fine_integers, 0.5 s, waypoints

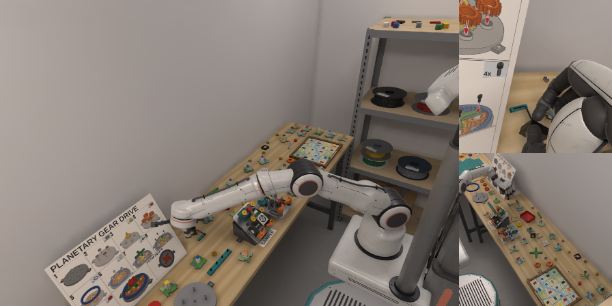R 723 368 76, 8 -7 -99, 67 -74 10, 1, tips 24 50 154, 26 81 156, 9 64 89, -14 60 80, -31 60 72. Base. Camera 3 916 1004, 54 -65 -54, -80 -60 -8
72296,36762,7586,28458,10942,756,61,2445,5046,15448,2619,8088,15631,929,6385,8869,-1439,6019,7989,-3136,5982,7250,0,0,0

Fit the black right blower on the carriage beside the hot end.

66684,19763,14367,29992,6472,555,0,2518,5572,15176,2697,7583,15389,932,6388,8859,-1470,6060,7981,-3084,5979,7237,-2,-8,1
